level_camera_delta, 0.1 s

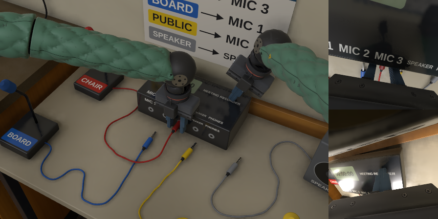R 194 732 749, -30 94 18, 80 35 -49, 0. L 31 790 688, 0 100 0, 85 0 -52, 31. Camera 832, 0 72 69, 100 0 0

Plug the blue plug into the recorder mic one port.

R500512501500500500501 L495492499
